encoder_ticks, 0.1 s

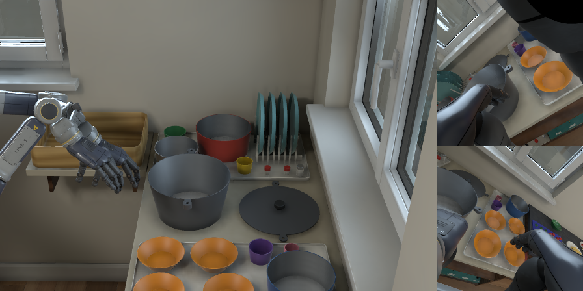R joints -19 71 -31 66 7 -103 42, 581 84 277, 0 0 -100, 100 0 0, 96, tips 15 -12 123, 21 106 124, 4 106 125, -13 107 122, -28 104 102. L joints 41 71 -73 95 40 -89 58, 572 201 193, -1 -1 -100, -97 -26 1, 96, tips 15 12 123, 21 -106 124, 4 -106 125, -13 -107 122, -28 -104 102. Torso joints 586. Base. Camera 1193 -1169 1206, -19 84 -51, 97 23 1
1827,2852,1696,2802,2127,882,2528,96,15,-12,123,21,106,124,4,106,125,-13,107,122,-28,104,102,2515,2859,1219,3126,2499,1034,2710,96,15,12,123,21,-106,124,4,-106,125,-13,-107,122,-28,-104,102,586,0,0,2048

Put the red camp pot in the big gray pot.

1826,2853,1696,2798,2127,884,2528,96,15,-12,123,21,106,124,4,106,125,-13,107,122,-28,104,102,2515,2859,1219,3123,2500,1036,2708,96,15,12,123,21,-106,124,4,-106,125,-13,-107,122,-28,-104,102,586,2,2,2049
